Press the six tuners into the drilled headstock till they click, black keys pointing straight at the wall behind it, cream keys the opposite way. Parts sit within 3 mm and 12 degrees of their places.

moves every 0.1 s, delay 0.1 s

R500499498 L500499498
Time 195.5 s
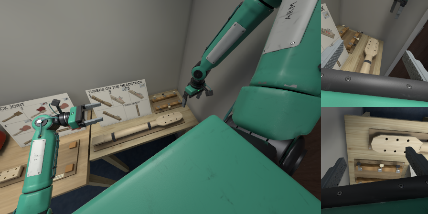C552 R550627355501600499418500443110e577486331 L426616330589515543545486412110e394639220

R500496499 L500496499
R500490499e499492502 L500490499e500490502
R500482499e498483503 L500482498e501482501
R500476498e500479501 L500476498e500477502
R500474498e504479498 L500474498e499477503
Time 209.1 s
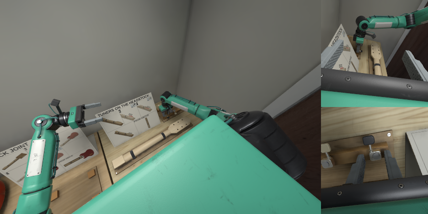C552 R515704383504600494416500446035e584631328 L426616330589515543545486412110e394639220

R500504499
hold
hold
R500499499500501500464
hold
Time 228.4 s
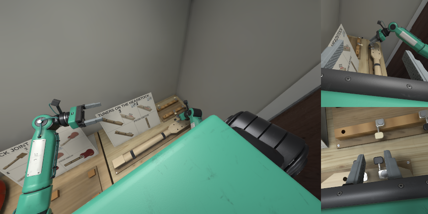C552 R543691379470582548584499554035e562658260 L426616330589515543545486412110e394639221

R517498541490500494500e508495560
R517498541490501494500e507491561
R516499540491500494500
R515505538492500494500
R514511534493500495500
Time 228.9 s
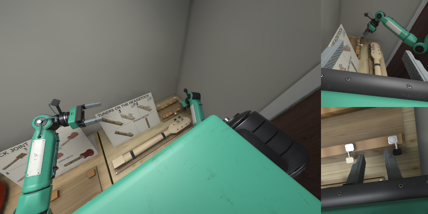C552 R552692402479592532584500554035e566655292 L426616330589515543545486412110e394639220

R509516521495500497500
R503518507
R500512499500500499500
hold
hold
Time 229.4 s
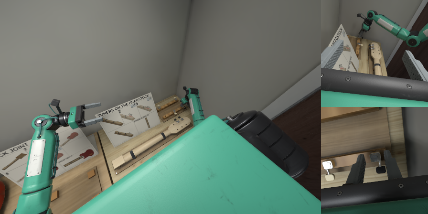C552 R556700411484596524584500554035e566650304 L426616330589515543545486412110e394639220

hold
hold
hold
R500505499
R500512499501500501500
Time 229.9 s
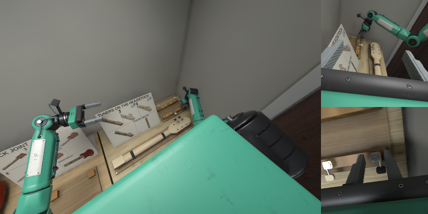C552 R556700412484596525584500554035e566651304 L426616330589515543545486412110e394639220

R500512499
R501508498
R501503499
R500500499
hold
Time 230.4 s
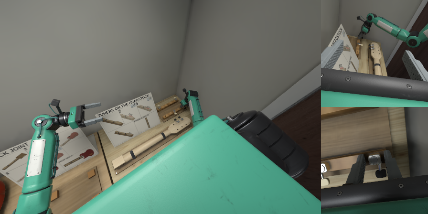C552 R556705412484595525584500554035e565651304 L426616330589515543545486412110e394639220

R500498499500500500465
hold
hold
hold
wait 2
R500487498
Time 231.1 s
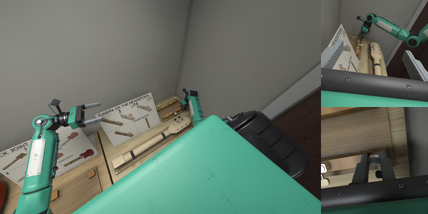C552 R556705412484595525584500554021e565651304 L426616330589515543545486412110e394639220

R499473498500499500500e505498502
R497461495500493500500
R495457489500484500500
R491469480500470500500
R487483473500458500500
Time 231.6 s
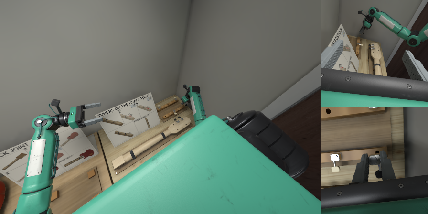C552 R555691410481595524577500563021e569650304 L426616330589515543545486412110e394639220

R485493470499452500500e529492501
R485498470499451500500e528491503
R486500469499451501500e524490504
R485499469500452501500
R486499468500452500500
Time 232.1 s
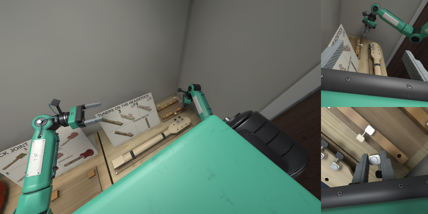C552 R547686395471596501503500600021e583647304 L426616330589515543545486412110e393639220

R486499468499451500500
R487499468499451500500
R487499469500451500500e516487513
R487499469500451500500e521480518
R488499469499452500500e522475523
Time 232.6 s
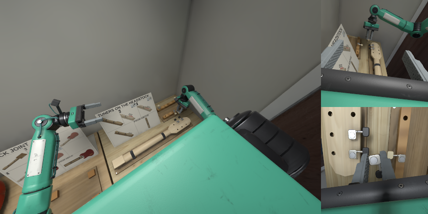C552 R540686378482596478423500564021e593641308 L426616330589515543545486412110e394639220

R489499469499452500500e517476523
R489499470499452500500e508483518
R488499470499452500500e504483519
R488501472500454500500e503483520
R492509479500466500500e499492512
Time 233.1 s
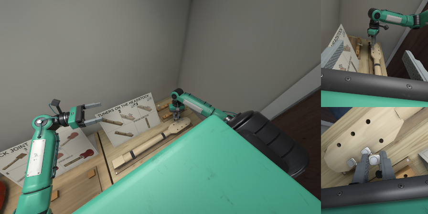C552 R534687362507595471402501478021e601629318 L426616330589515543545486412110e394639220

R496515487499481500500
R498511494499491501500
hold
hold
hold
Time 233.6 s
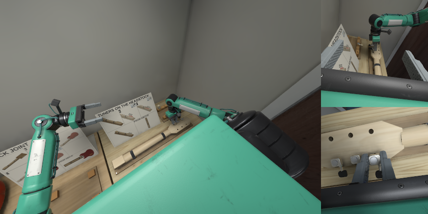C552 R531692356517595475416500445021e601628321 L426616330589515543545486412110e394639220

hold
hold
R499499498
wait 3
R500500499
R501502499501501500500
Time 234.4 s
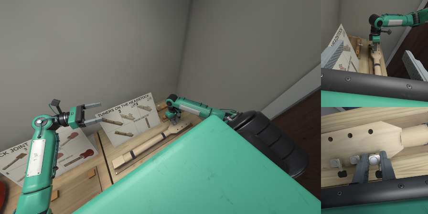C552 R531692356516595475416500446021e600628321 L426616330589515543545486412110e394639220

R501504499
R500504499
R500504499
R500504499
R500504499
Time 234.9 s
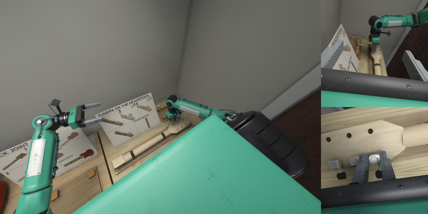C552 R531694356516595475416500446021e600628320 L426616330589515543545486412110e394639220

R500504499
R500504499
R500504499
R500504499
R500504499
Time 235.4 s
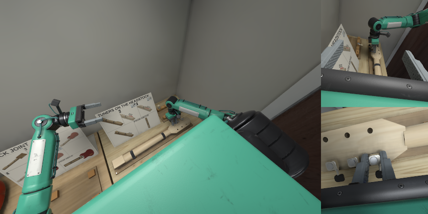C552 R531697356516595475416500446021e600629320 L426616330589515543545486412110e394639220

R500505499
R500505499
R500503499
hold
hold
R500504499
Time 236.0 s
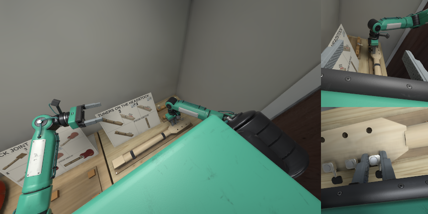C552 R531699357516595475416500446021e599630320 L426616330589515543545486412110e394639220

R500508499
R500509499
R501507499
R501503499501500500500
R501498499
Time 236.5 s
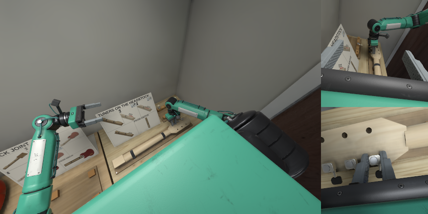C552 R531700357517595475416501446021e598630321 L426616331589515543545486412110e394639221

R501497499
hold
hold
hold
R500497499500500500514
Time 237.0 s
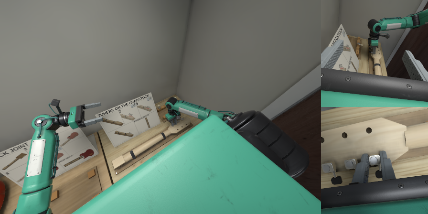C552 R531699356517595475416501446021e599630319 L426616330589515543545486412110e394639220

R500498499
R500497499
R500495499
R499487501501500500500
R496480505
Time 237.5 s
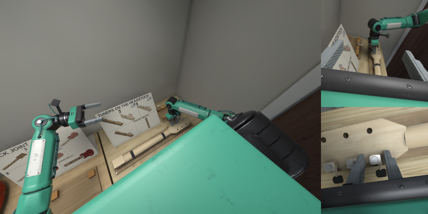C552 R531698356517595475416501446035e599630320 L426616330589515543545486412110e394639220

R487482519503500501500
R478489534504499503500
R473494542505499504500
R472497544505500503500
R472499543506500503500
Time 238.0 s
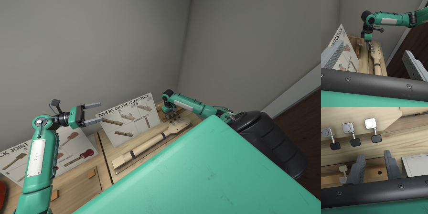C552 R521692372513597481416500446035e591629326 L426616330589515543545486412110e394639220

R472499543506500504500
R473498543506500504500
R473499543506500503500
R474505541506499503500
R476511536505499503500
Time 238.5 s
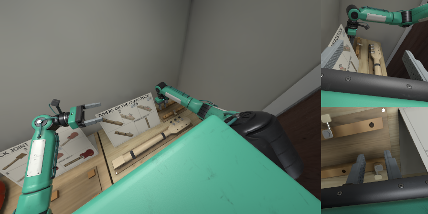C552 R506692397506599490416500446035e572628336 L426616330589515543545486412110e394639220

R485518522504500502500
R495521508
R500514500
R501504499
hold
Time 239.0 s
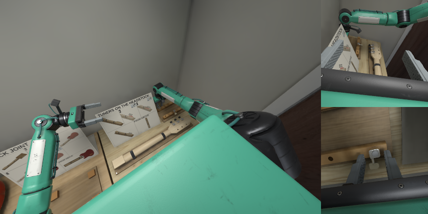C552 R501700405504600494416500446035e559627339 L427616330589515543545486412110e394639219

hold
R500508499
R500515498500500501500
R500514498
R500508499500500500500
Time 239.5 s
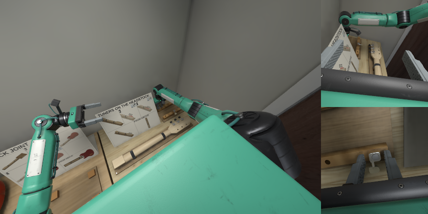C552 R501705405503600494416500446035e558628338 L426616330589515543545486412110e394639219

R501503499
hold
hold
R500499498500500500465
hold
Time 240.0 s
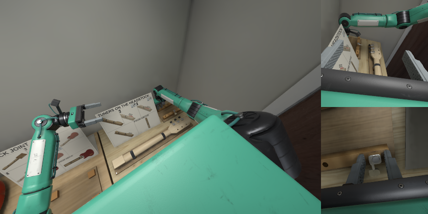C552 R501706405504600494416500446033e557628338 L427616330589515543545486412110e394639219

hold
hold
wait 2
R501486499
R501472499500501500500
R504460496500506500500
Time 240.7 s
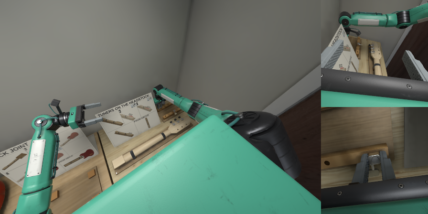C552 R501703405504600494416500446021e558628338 L427616330589515543545486412110e394639219

R508456491500513500500
R517466484500527500500e527501494
R526481477499541501500
R530493473499548501500
R530498473499549500500
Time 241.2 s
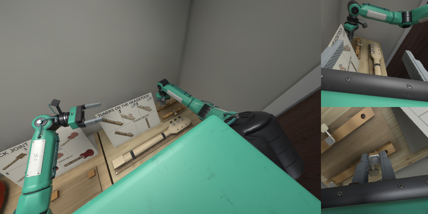C552 R510687398500600494400499491021e573629335 L426616330589515543545486412110e394639219

R529500474499549500500
R529500473499549500500
R529500473500549500500
R529500474500548500500
R529500474499548500500
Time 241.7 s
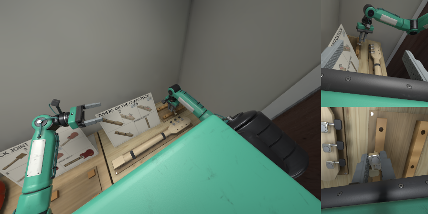C552 R526687384494600496433499574021e587638316 L426616330589515543545486412110e394639220

R529500474499548500500
R529500474500548499500
R529500474500549499500
R529499475500549500500e495515457
R529499475500548500500e491513458
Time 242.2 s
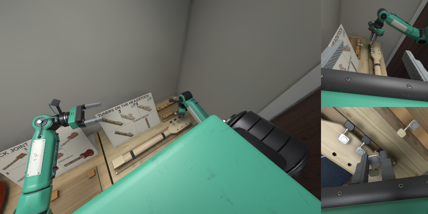C552 R542687371493600502519500598021e591648292 L426616330589515543545486412110e394639220

R529500475499548499500e484513458
R527502476499546499500e479512461
R519510482500533499500e481509470
R511517489500519499500e480508479
R505512495500508500500e485505490
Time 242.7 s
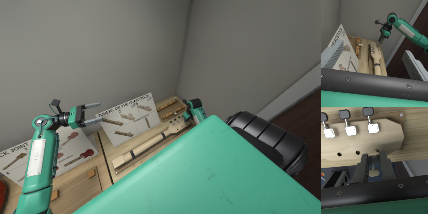C552 R555690360496600506581500558021e584654270 L426616330589515543545486412110e394639220

R501504498500502500500
hold
hold
hold
R500500499e494502501
R499503499e489503499
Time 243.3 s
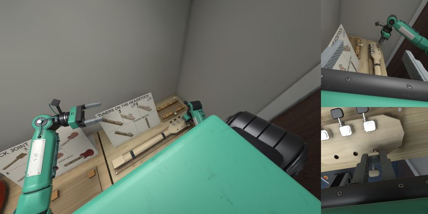C552 R556692359496600506584500555021e580655267 L426616330589515543545486412110e394639220

R499504499e487503499
R500504499e488503499
R501505499
R501505499
R500505499
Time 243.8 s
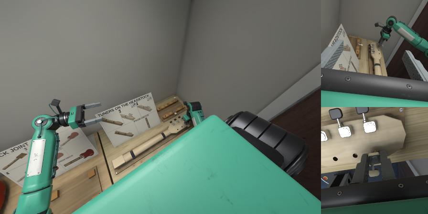C552 R556694359496600506584500555021e575657266 L426616330589515543545486412110e394639220

R500505499
R500504499
R500504498
R500505498
R500505499
